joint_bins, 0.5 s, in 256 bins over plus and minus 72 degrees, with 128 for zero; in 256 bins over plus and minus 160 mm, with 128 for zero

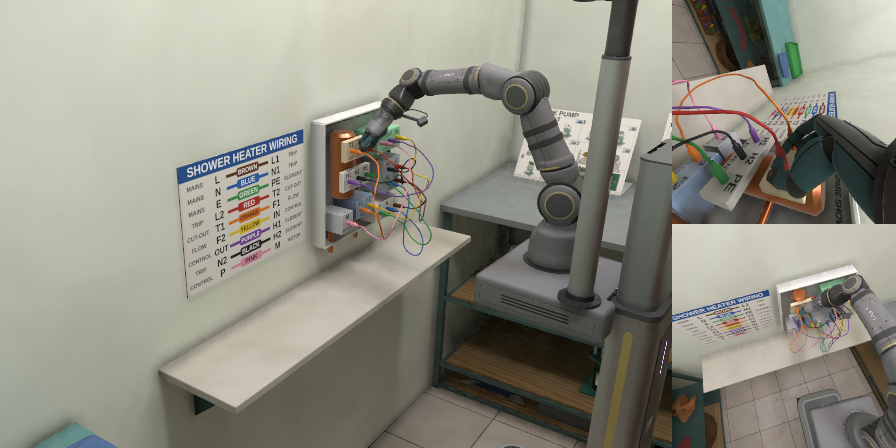R joints -12 19 -16 82 -129 -66 57, 558 110 360, 50 4 -87, -8 100 0, 2, tips 16 28 90, 16 48 91, 5 38 53. Torso joints 589. Base. Camera -478 1497 835, 59 -72 -37, -77 -63 1

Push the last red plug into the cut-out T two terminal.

131 133 129 120 130 119 122 0 130 134 123 130 122 123 128 128 128 128 128 128 128
